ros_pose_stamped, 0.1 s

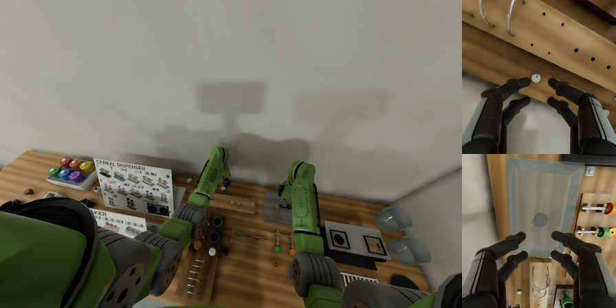R 463 -199 144, 0 0 -100, -100 -6 0, 41, tips 18 -28 147, 18 28 147, -18 28 147, -18 -28 147. L 544 138 78, -1 0 -100, -39 92 1, 27, tips 18 22 147, 18 -22 146, -18 -22 146, -18 22 146. Base. Camera 110 12 882, 63 10 -77, 16 -99 0
right_pose: {position: {x: 0.4627, y: -0.1991, z: 0.1438}, orientation: {x: 0.727, y: -0.687, z: -0.002, w: 0.001}}
right_gripper: {position: 0.0405}
right_thumb: {thumb_x: 0.0184, thumb_y: -0.0283, thumb_z: 0.1468}
right_index: {index_x: 0.0184, index_y: 0.0282, index_z: 0.1466}
right_middle: {middle_x: -0.0184, middle_y: 0.0277, middle_z: 0.1465}
right_ring: {ring_x: -0.0184, ring_y: -0.0277, ring_z: 0.1466}
left_pose: {position: {x: 0.5437, y: 0.1384, z: 0.0780}, orientation: {x: 0.197, y: -0.980, z: -0.003, w: 0.006}}
left_gripper: {position: 0.0273}
left_thumb: {thumb_x: 0.0184, thumb_y: 0.0216, thumb_z: 0.1466}
left_index: {index_x: 0.0184, index_y: -0.0217, index_z: 0.1464}
left_middle: {middle_x: -0.0184, middle_y: -0.0222, middle_z: 0.1465}
left_ring: {ring_x: -0.0184, ring_y: 0.0223, ring_z: 0.1463}
base: {forward: 0.0000, left: 0.0000, turn_left: 0.000}

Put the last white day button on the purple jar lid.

right_pose: {position: {x: 0.4629, y: -0.1990, z: 0.1439}, orientation: {x: 0.728, y: -0.686, z: -0.002, w: 0.001}}
right_thumb: {thumb_x: 0.0183, thumb_y: -0.0283, thumb_z: 0.1471}
right_middle: {middle_x: -0.0184, middle_y: 0.0278, middle_z: 0.1465}
left_pose: {position: {x: 0.5463, y: 0.1392, z: 0.0734}, orientation: {x: 0.225, y: -0.974, z: -0.003, w: 0.002}}
left_gripper: {position: 0.0276}
left_thumb: {thumb_x: 0.0184, thumb_y: 0.0210, thumb_z: 0.1466}
left_index: {index_x: 0.0184, index_y: -0.0225, index_z: 0.1468}
left_middle: {middle_x: -0.0184, middle_y: -0.0215, middle_z: 0.1465}
left_ring: {ring_x: -0.0184, ring_y: 0.0224, ring_z: 0.1463}
